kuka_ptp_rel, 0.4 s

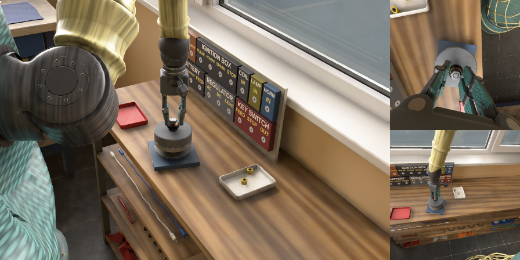R joints 129 13 -7 112 -8 -16 -11, 651 -359 148, 0 1 -100, -7 100 1, 29. Torso joints 770. Base. Camera -564 -397 898, 84 -2 -55, -1 -100 2

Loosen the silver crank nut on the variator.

PTP_REL {A1 -0.84, A2 -5.07, A3 -3.68, A4 -0.05, A5 22.58, A6 -0.62, A7 27.60}
